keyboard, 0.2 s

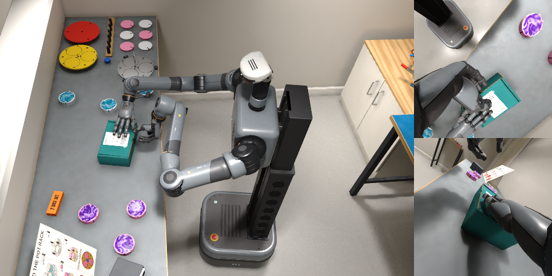R -317 1529 1245, -6 96 -26, -17 -26 -95, 30, tips 58 103 74, 33 143 95, 6 155 98, -22 146 95. L -232 1388 1087, -87 49 2, -49 -86 12, 31, tips 15 -20 124, 25 -68 126, 6 -67 126, -13 -40 67. Base. Camera 2408, 4 79 62, 100 -5 0

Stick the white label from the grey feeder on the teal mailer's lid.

R> r3 x2 middle 0 1 -1 L> x1
